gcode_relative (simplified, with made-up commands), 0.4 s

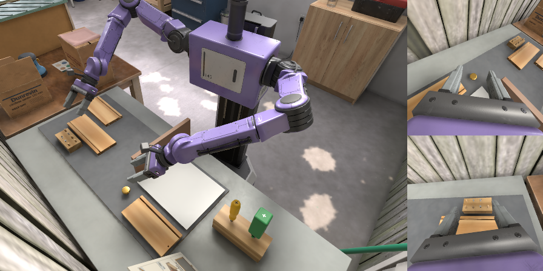R 539 -487 915, 82 0 -57, 0 -100 -1, 74. L 636 -40 931, 47 -67 -57, -82 -58 1, 56. Base. Camera 911 386 1624, -58 -34 -74, -54 84 4

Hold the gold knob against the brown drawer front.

M100 (base) -2.0 0.0 0.0
